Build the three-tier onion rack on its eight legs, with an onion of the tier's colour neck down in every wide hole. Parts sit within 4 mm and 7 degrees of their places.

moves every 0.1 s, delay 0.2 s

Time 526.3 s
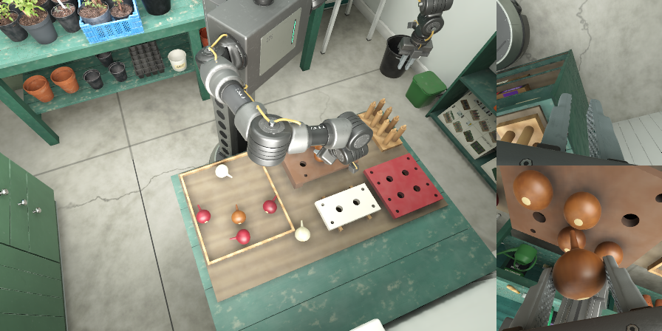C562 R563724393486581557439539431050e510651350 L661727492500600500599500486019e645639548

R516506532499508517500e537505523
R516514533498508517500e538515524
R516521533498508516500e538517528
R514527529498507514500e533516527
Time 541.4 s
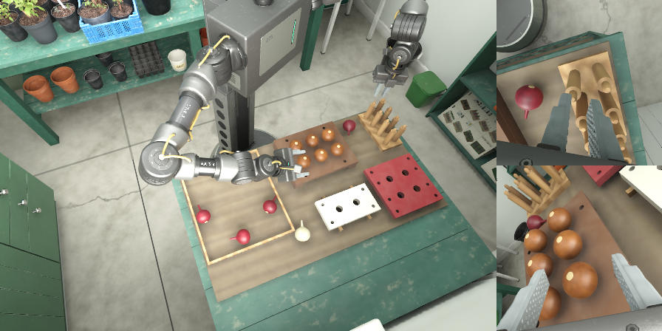C562 R549733379574555539514545412068e439670344 L627726453500600500599500486019e642635508

R501501490511508516500 L500500500
R501502489510508516500
R501502489510508515500
R501501490510509515500
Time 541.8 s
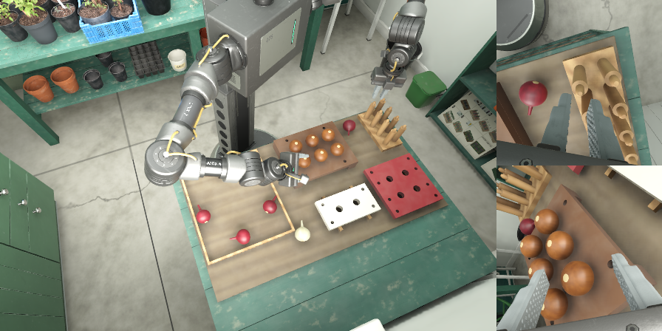C562 R549733375565563542494559420068e444667343 L626727451500600500599500486019e641635506

R501501490510509516500e517487496
R501501489509509516500
R501501489508509516500
R500501489508510516500
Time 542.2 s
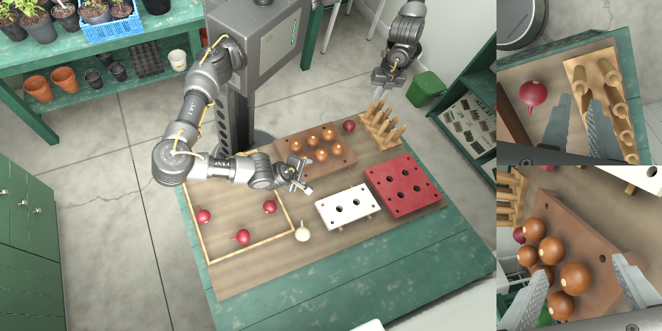C562 R549734372558569543474566429068e450664341 L626727451500600500599500486019e642635506

R500501490508510516500
R500501490508510516500
R500501490507510516500
R500500490506510516500
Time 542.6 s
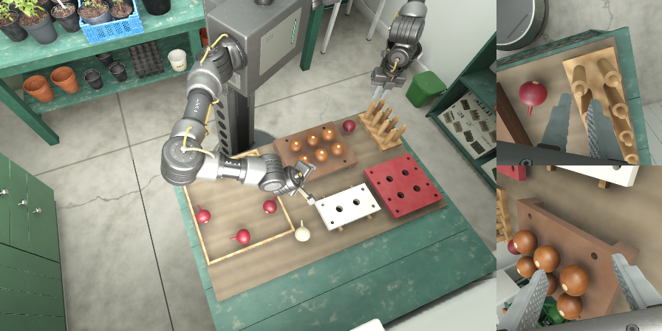C562 R549734367546576545449565444068e457660340 L626727451500600500599500486019e642635506

R500500489506511517500
R500501489506511517500
R500501489505511516500
R500501490505511516500
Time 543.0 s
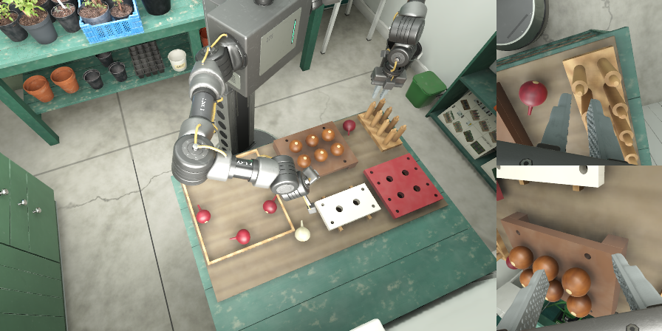C562 R549734363535581547428555459068e465657340 L626727451500600500599500486019e642635506

R500500490505511516500
R501500490504511516500
R501500489503512517500
R500501489503512517500
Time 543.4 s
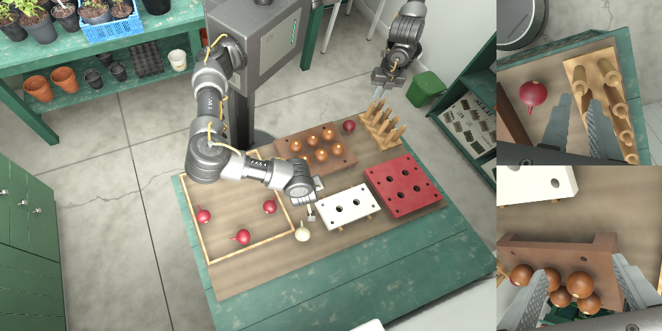C562 R549735358524584549412540475068e474655340 L626727451500600500599500486019e642635506

R500500489503512517500
R500500490502511516500
R500500491501510514500
R500500493501508512500
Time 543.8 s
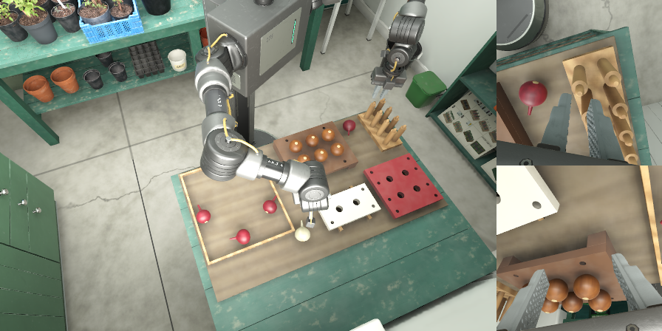C562 R550735354512586550402519491068e484653341 L626727451500600500599500486019e642635506

R500500495501506509500
R500500496500503506500
hold
R499500499500501501500
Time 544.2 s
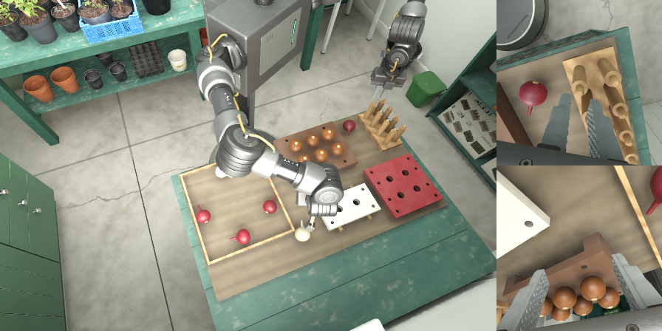C562 R550735351504586550400502503068e493652343 L626727451500600500599500486019e642635506

hold
hold
hold
L500507500
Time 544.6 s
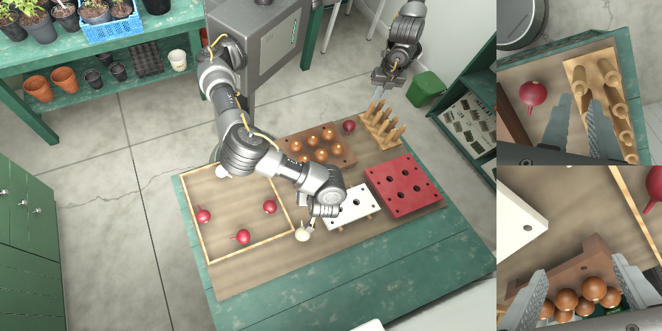C562 R550735350502586550400500505068e494652344 L626727451500600500599500486019e642635506

L500514500e501506496
Re500496501 L500519500
L501519500
L501517501
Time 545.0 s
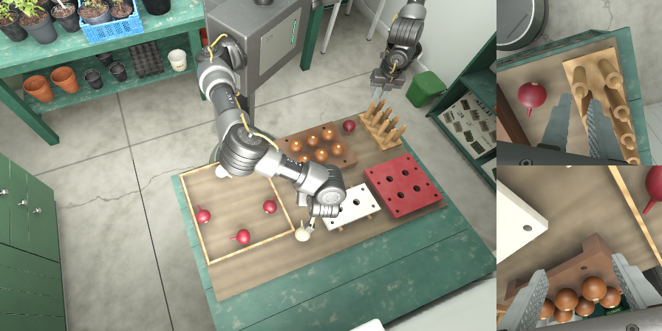C562 R550735350502586550400500505068e494652344 L626729451500600500599500486019e642636506

L500514501
L500509500500500500500
L499506500
hold
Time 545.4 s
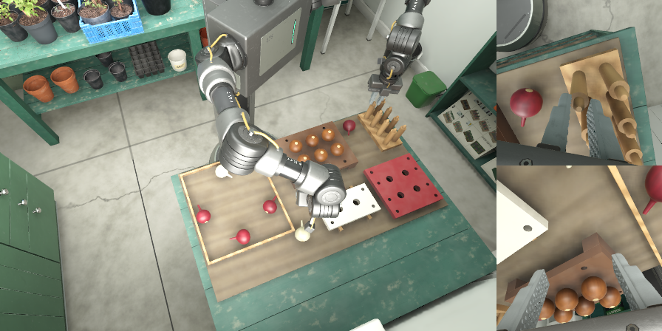C562 R550735350502586550400500505068e494651344 L626736451500600500599500486019e643640504

hold
hold
L501500500500500500481
hold
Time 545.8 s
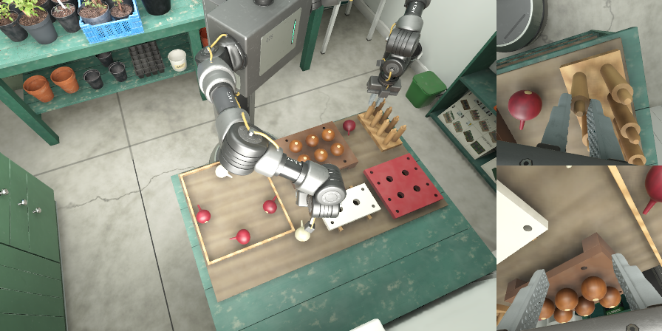C562 R550735350502586550400500505068e494651344 L626738451500600500599500486019e643641504

L500500500
hold
hold
hold
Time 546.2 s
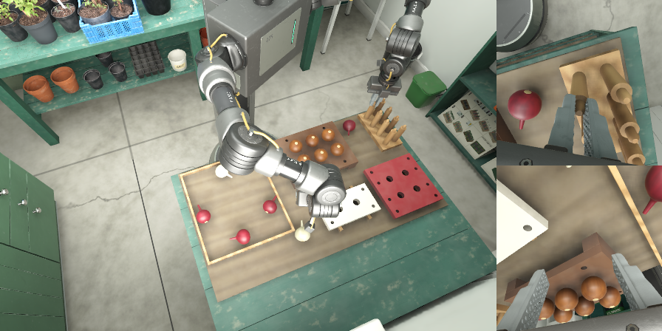C562 R550735350502586550400500505068e494651344 L626737451500600500599500486011e643641504

L500498500
L500494500
L500485500
L499476500
L495469499
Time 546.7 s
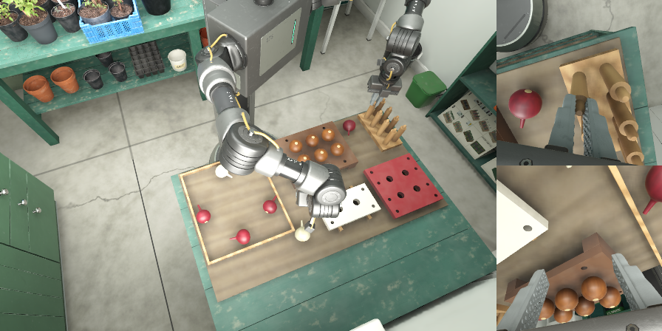C562 R550735350502586550400500505068e494651344 L626736451500600500599500486011e643641504

L489466497
L480471492e488478492
R500500500 L470480488e486482483
L461489484e485488475
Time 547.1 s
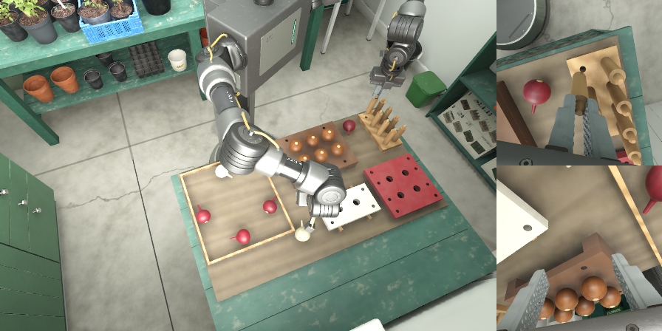C562 R550735350502586550400500505068e494651344 L623724450500600500599500486011e641634506

L453495482e484493469
L451499481e482496465
L449500480e479497462
L449501480e477498462
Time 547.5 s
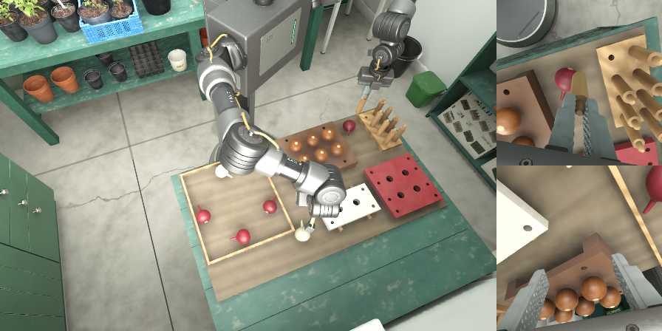C562 R550735350502586550400500505068e495651344 L607720444500600500599500486011e635628497

L449502481e474500461
L454505483e475503464
L460508485e477505468
L469509488
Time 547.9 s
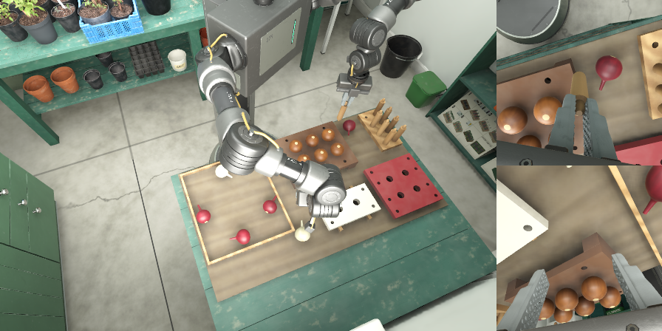C562 R550735350502586550400500505068e495651344 L588721436500600500599500486011e626627481

L479507492
L489504496
L496502499
L499500500
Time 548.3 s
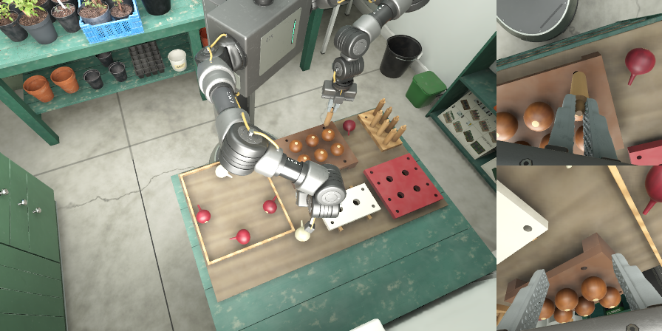C562 R550735350502586550400500505068e495651344 L576724432500600500599500486011e618629471

hold
hold
L500503500500501500500
L501506500
L501508500
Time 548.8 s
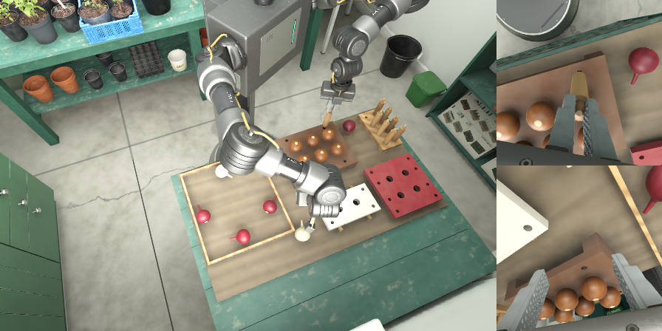C562 R550735350502586550400500505068e495651344 L576724432500600500599500486011e618630470

L500508500
L500510500
L500512500
L500514500
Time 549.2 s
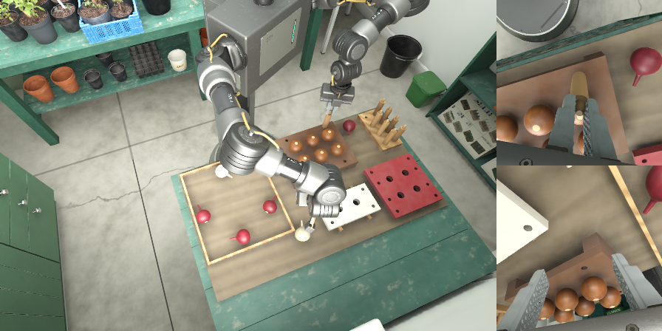C562 R550735350502586550400500505068e494651344 L576727431500600500599500485011e618632469

L500516500
L501514500
hold
L501509501
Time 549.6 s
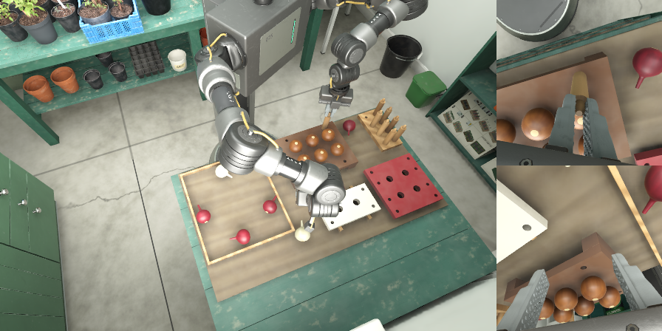C562 R549735350502586550400500505068e495651344 L576730431500600500599500485011e618635467

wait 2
L501510500
L501512500
hold
L500513500
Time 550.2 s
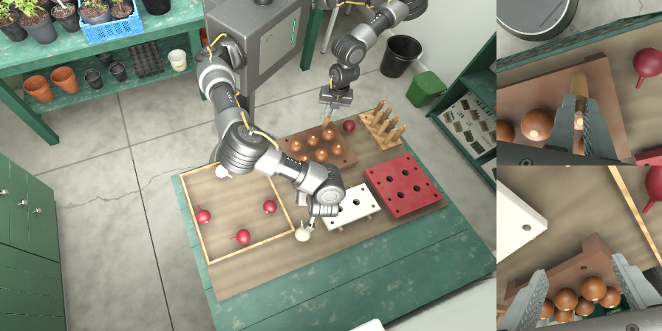C562 R549735351502586550400500505068e495651344 L576730431500600499599500485011e618635467

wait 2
L500507500
L500501500501500501510
L500500500501500501509
hold
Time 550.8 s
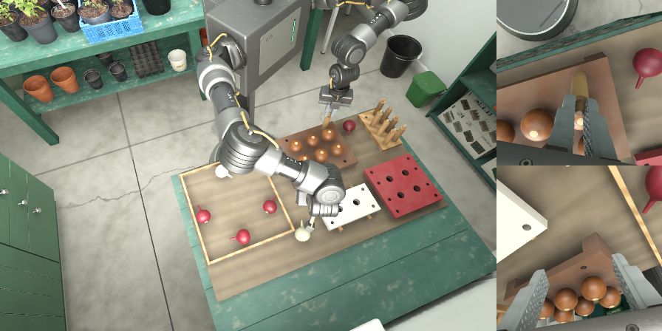C562 R550735351502586550400500505068e495651344 L576730431500600500599500485011e618635467

L500500501
L500499501
L500495501
L500490500
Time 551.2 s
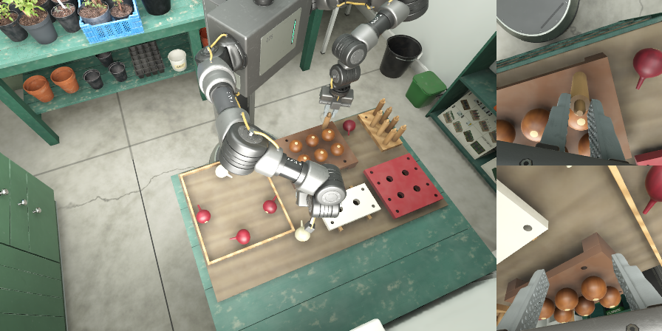C562 R550735350502586550400500505068e494651344 L576730431500600500599500485020e618635468

L501483501e497484507
L502477503
L508479509500502499500
L514485517500504500500
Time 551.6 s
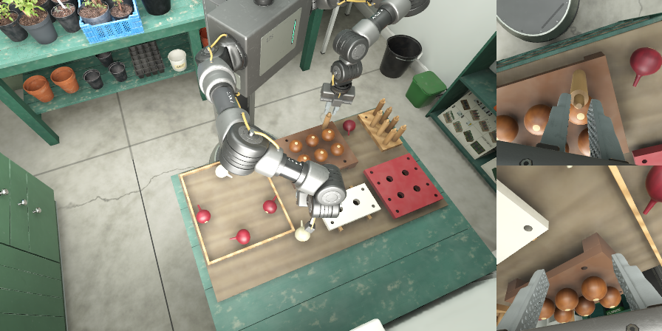C562 R550735350502586550400500505068e494651344 L576725432500600500599501485020e618632469

L524493526500506500500
L531498534500508500500
L537500541500509500500
L539500544500510500500e530499550
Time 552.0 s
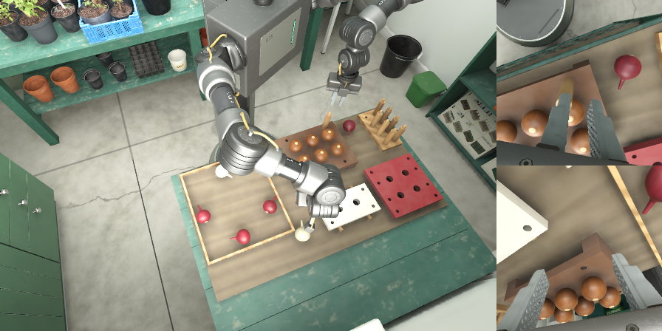C562 R550735350502586550400500505068e494651344 L583720439500600500598500479020e622627477

L540500545500510500500e528499554
L539500545501510500500e525502556
L539500545501510500500e523505559
L540500545501510500500e519507561
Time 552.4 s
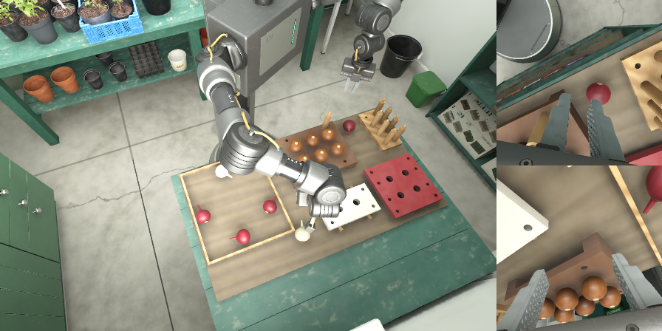C562 R550735350502586550400500505068e495651344 L598720456500600500594500466020e634627496

L540500545500510500500e515509562
L540501546500511500500e510509563
L540500545500511499500e504504563
L540500544501510499500e500504560
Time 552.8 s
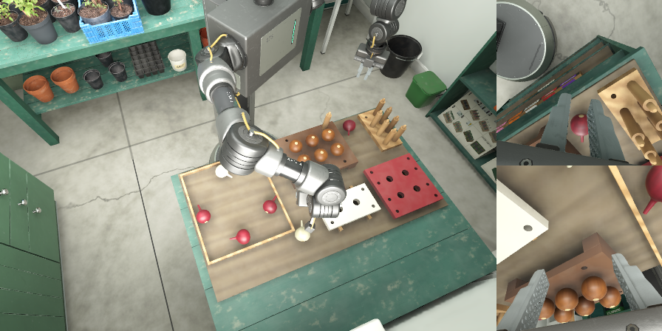C562 R550735350502586550400500505068e494651344 L614720474499600500588501453020e642629521

L540502544501510499500e498511558
L539506543500510500500e497518555
L534511539500509500500
L529514533501507500500
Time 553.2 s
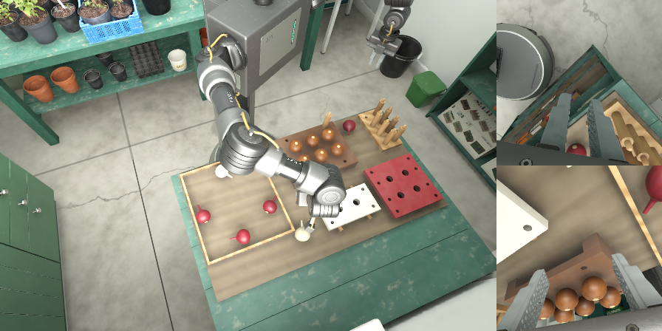C562 R550735350502586550400500505068e494651344 L629721492500600500581500441020e643633546

L521513522501505499500
L513509513501504499500
L506504506500502499500
hold
